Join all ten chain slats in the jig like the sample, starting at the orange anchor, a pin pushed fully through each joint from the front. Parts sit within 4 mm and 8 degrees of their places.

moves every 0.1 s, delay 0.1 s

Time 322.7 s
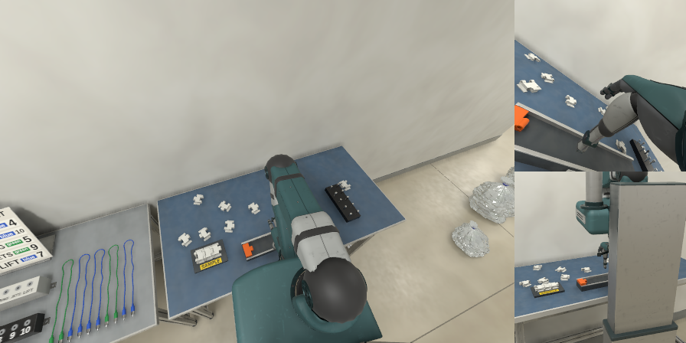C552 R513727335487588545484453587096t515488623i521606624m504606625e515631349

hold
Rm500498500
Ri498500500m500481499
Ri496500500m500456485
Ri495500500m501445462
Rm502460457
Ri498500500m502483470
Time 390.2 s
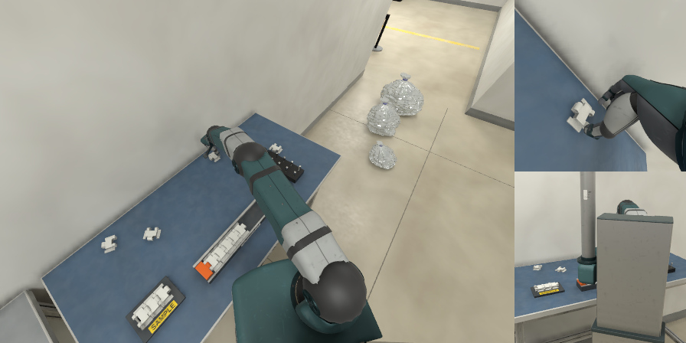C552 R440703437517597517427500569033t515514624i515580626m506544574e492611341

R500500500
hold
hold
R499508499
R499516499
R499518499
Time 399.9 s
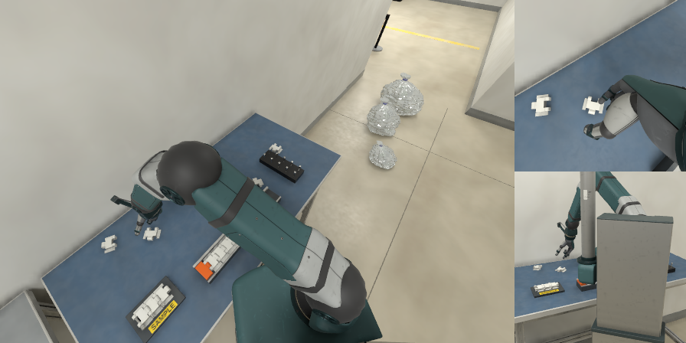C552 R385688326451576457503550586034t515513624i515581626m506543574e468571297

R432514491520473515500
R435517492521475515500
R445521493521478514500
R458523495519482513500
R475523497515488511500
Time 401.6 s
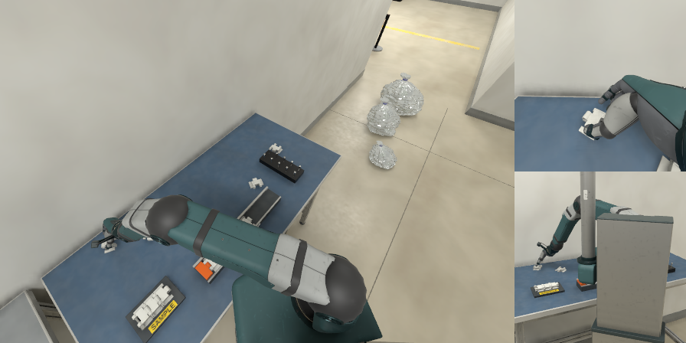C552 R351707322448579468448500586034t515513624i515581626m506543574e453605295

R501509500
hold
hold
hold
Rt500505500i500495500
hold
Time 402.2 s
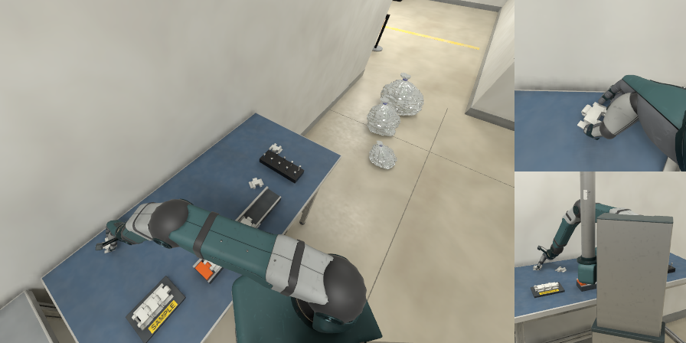C552 R351710322448579468448500586033t515513624i515581626m506543574e453607295

Ri500495500
Rt500504500i500494500
Ri500494500
Rt500504500i500494500
Rt500502500i501497499m500500499
Rm500500498
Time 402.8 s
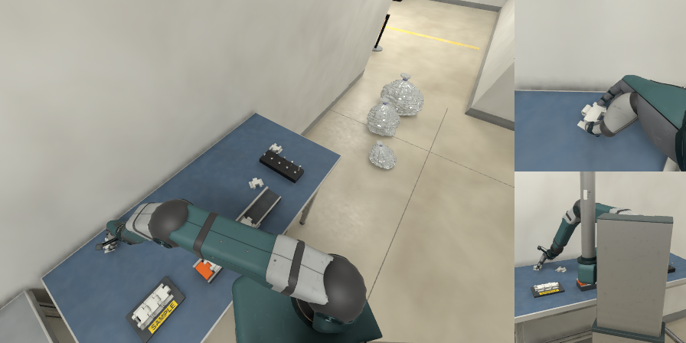C552 R351710322448579468448500586024t515519625i515573626m506543574e453607295

R501501499m500500497
R501502500
R500503500
hold
hold
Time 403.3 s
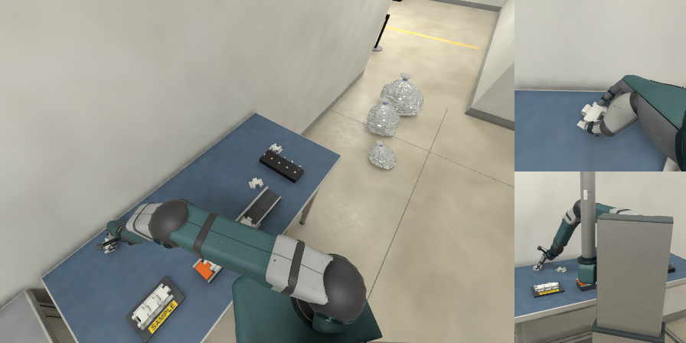C552 R351711322447579468448500586025t516518625i516573625m506543571e453608295

hold
R499501500505494493500t499506499i500494499m500500499
R497500500510487486500t499509499i500491499m500500497
R496499499513482484500
R497499499514480484500t498508499i501492499m500500497
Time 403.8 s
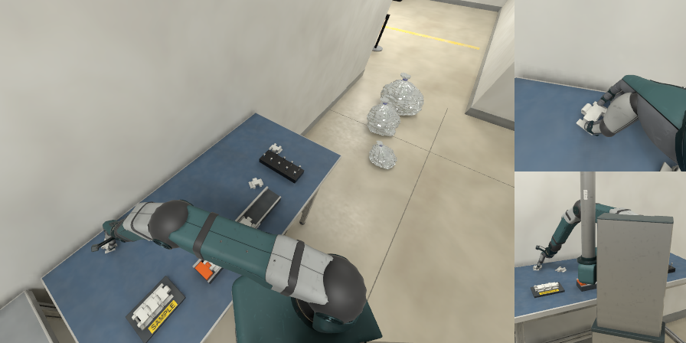C552 R350710322465589471436499577024t517519625i515572625m506543569e453608295

R497500498515479485500i501491499m500500497
R497500498515478487500t497508498m500500497
R498501498515477489500
R498501497516476491500m500501498
R498501496516476493500
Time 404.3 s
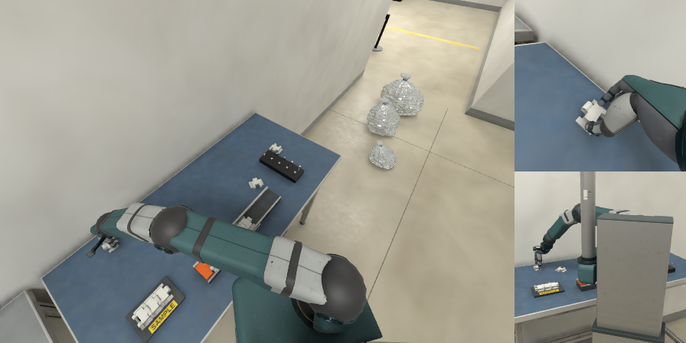C552 R350710322495599491410500544024t515519624i515572626m506544565e452613294

R498501496516476494500
R499501495517476496500t500509499i502491498m500501498
R500501495517476497500
R501502495518476498500
R501502496519477500500
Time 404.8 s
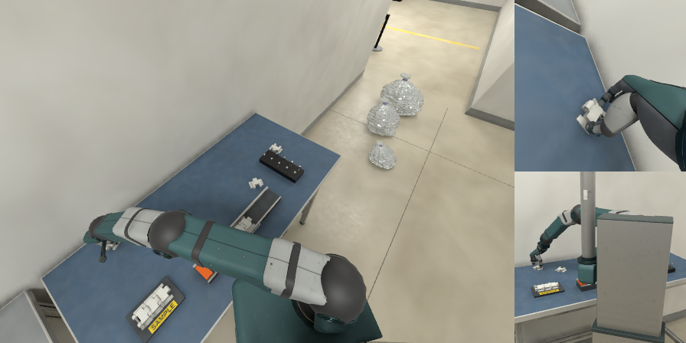C552 R350710321500598522400500501024t515519624i515572625m506545562e451613291

R502502496519478502500
R502503496520479503500
R502503496521480505500
R503503497520482507500
R503500498516487506500
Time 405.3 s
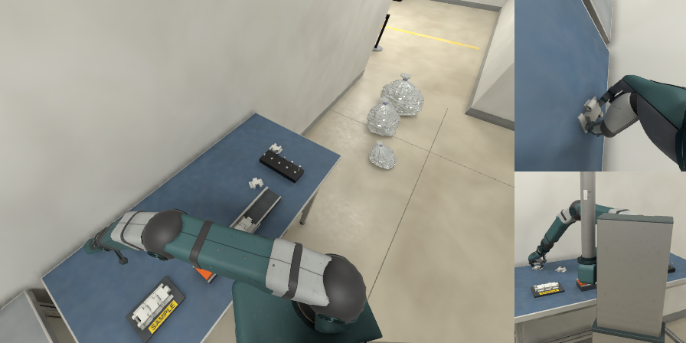C552 R350711321480583552407499464024t514519624i515572625m506545562e451607289

R502495499510493504500
R502483500500500500500
R506471503491508497500
R518463509481517493500t502509499
R531463513475525490500
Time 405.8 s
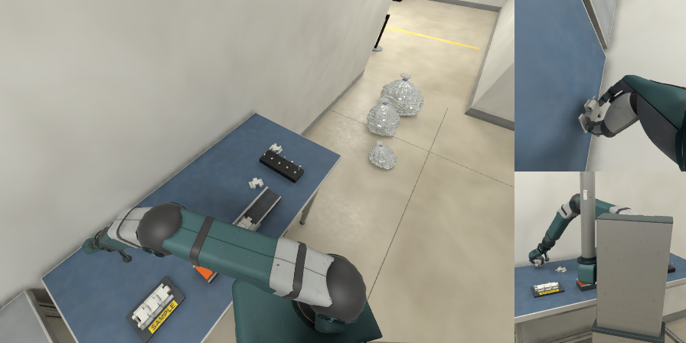C552 R355701322484586548405500470024t515519624i516572625m506545562e454596290

R541468517473530489500
R547475519474533489500
R552481520475535489500
R555485520477537489500
R557488521479538489500
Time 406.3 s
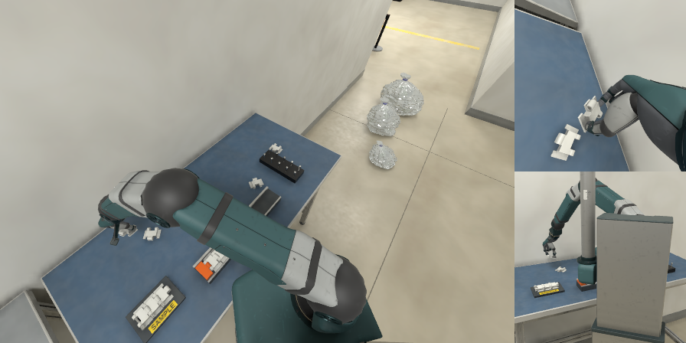C552 R380689329518598503405516526024t516519624i516572625m506545562e464577296

R558490521481538489500
R559493520482538489500
R560495519484539488500
R561497518485540488500
R561498517486540488500
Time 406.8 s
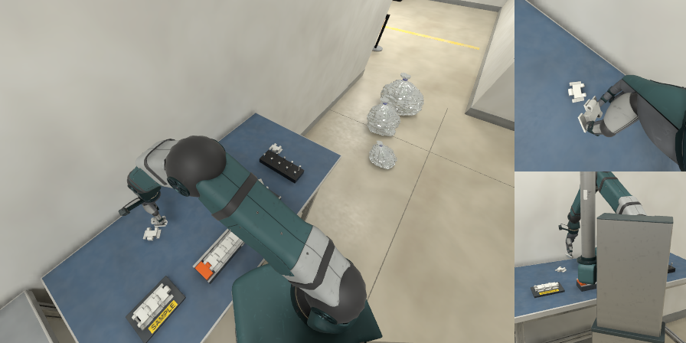C552 R411685336521588458447547571024t516519624i516572625m506545562e475567304

R561499516488540487500
R561500515489541487500
R560501513490541487500
R559502512490540486500
R557503510491540485500
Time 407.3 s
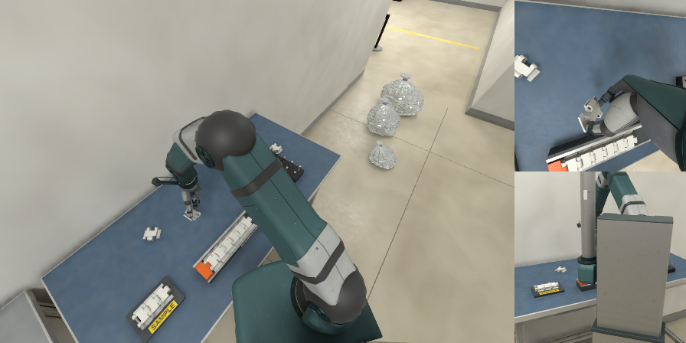C552 R442684343498575434517566573024t516519624i516572625m506545562e486563313

R556504508492540484500
R555505507492540484500
R553506506493539483500
R550507504493539481500
R548508504493538480500
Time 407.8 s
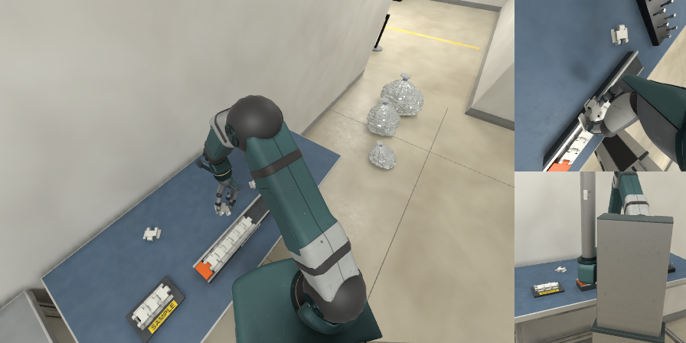C552 R470687347470570435576558529024t516519624i516572625m506545562e497563322

R546510503492537479500
R544512503492537478500
R537514502493534477500
R530516502493530477500
R519515501494522480500
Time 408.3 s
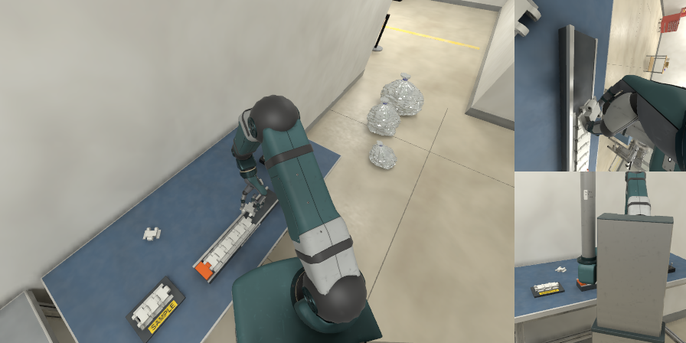C552 R491692350462576447592528473024t516519624i516572625m506545562e504570332

R510513500496514485500
R503508499498507491500
hold
hold
hold
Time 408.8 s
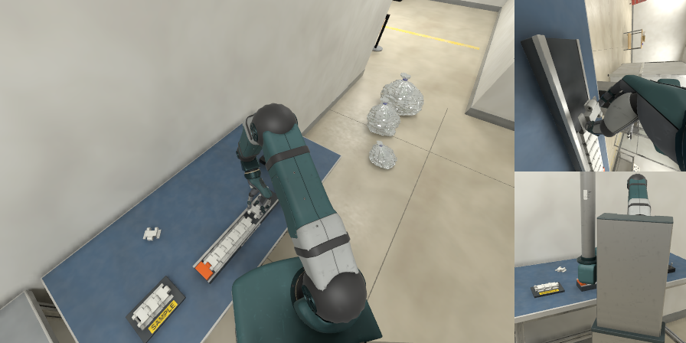C552 R495697350466580450589509455024t516519624i516572625m506545562e505579337

hold
Rt502509498i500492499
R500500500500500500500
hold
hold
R501506500503504496500
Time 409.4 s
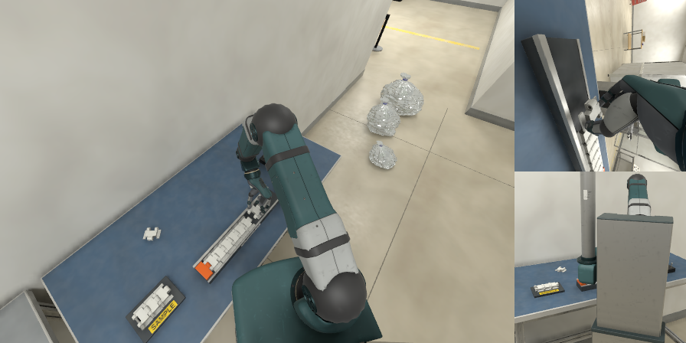C552 R495697350466580450589509455024t517520624i515573625m506545562e505579337

R501511500506508493500
R500511501505506495500
R498507502503502498500
R498505501
R500504500t499508499i501491498
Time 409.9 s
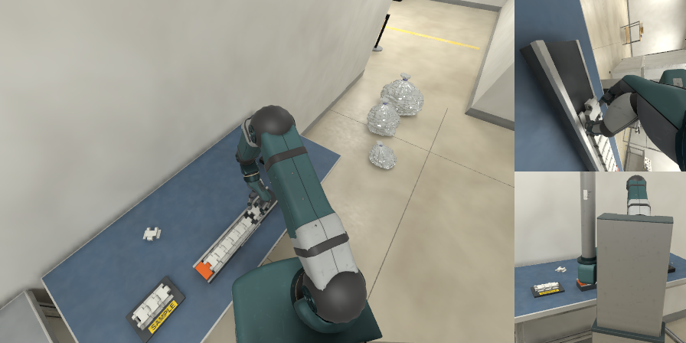C552 R495702351468585458586506449024t517520624i515573626m506545562e504580338

R500503500499500499500
R500503499
R498502496500500498500
R496500493501500498500
R494499492502500498500
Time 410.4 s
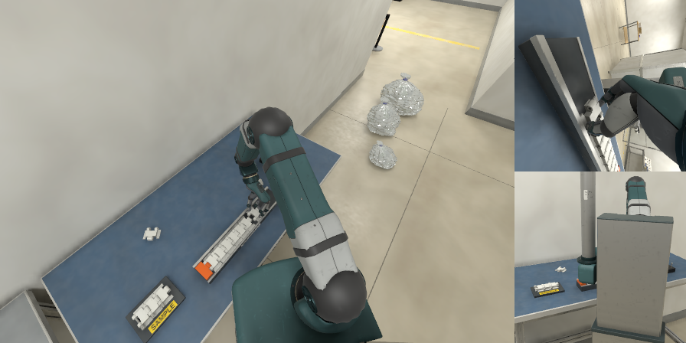C552 R494703349470586458586504448024t515519624i515572625m506545562e502581338

R494500492503500498500
R495500494502500498500
hold
R499500499
hold
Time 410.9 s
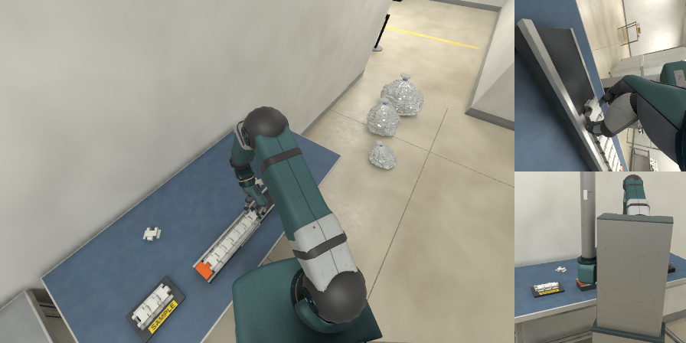C552 R492702347473587460586503449024t515519624i515572625m506545562e500579336

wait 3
Rt501504500i501496500
Rt501500500i500499500
Rt500498500i500502500
R500499500t500496500i500504500
R500491500t500495500i500505500
